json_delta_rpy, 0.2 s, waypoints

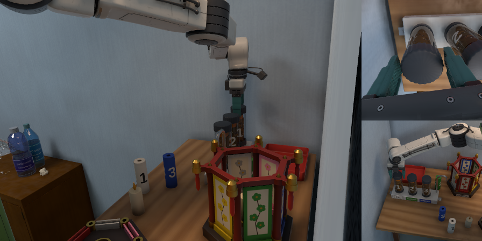R 610 596 181, 0 0 -100, -5 -100 0, 67. Base. Camera 701 -395 490, -29 90 -32, 96 28 -9

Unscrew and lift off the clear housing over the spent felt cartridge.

{"arm": {"position": {"x": 0.2, "y": 0.2, "z": -0.4}, "rotation": {"roll": 0.0, "pitch": 0.0, "yaw": -28.5}}}
